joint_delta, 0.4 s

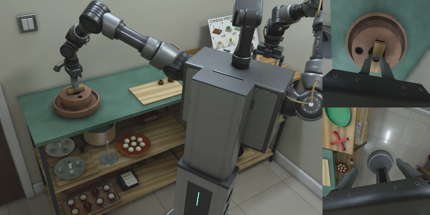R joints 144 -5 -133 105 -31 42 -159, 457 -17 275, 0 0 -100, 0 -100 0, 110. L joints 32 126 -98 84 -32 35 -138, -1 804 123, 0 0 -100, 40 92 0, 25. Torso joints 691. Camera -939 -255 961, 71 41 -58, 52 -85 3

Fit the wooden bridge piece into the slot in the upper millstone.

L502497496496502500499487
